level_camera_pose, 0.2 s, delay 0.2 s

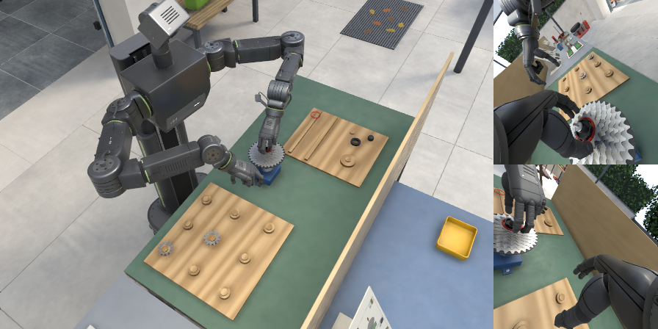R -48 1048 769, 0 100 0, 100 0 -3, 68, tips 13 -1 104, 20 79 105, 5 79 105, -8 33 56, -17 33 50. L 23 1084 957, 2 100 -2, 40 1 92, 49, tips 13 -8 104, 20 -70 105, 5 -70 106, -8 -34 55, -18 -34 49. Base. Camera 1259, -3 78 63, 100 4 0
R488762442500600500600500497068t500500500i500500500m500500500r500500500l500500500 L506771489502600498540501592049t500500500i500500500m500500500r500500500l500500500 B500500500

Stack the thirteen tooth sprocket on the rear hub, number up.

Rt500501500 L506769489502600498540501592049t500499500l501500501
